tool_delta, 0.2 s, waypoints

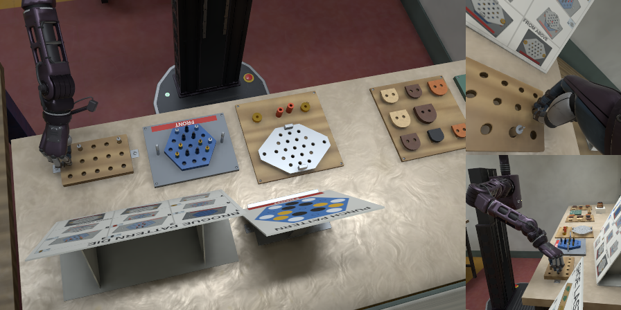R -330 1072 466, -1 100 -9, -12 -9 -99, 3, tips 13 29 104, 20 44 106, 6 46 105, -8 34 55, -18 33 50. Base. Camera 1908, 8 90 42, 100 -9 0

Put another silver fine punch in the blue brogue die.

R500500498500500500497t501514495i498497498m499496498r500500498l501500498 B500500500
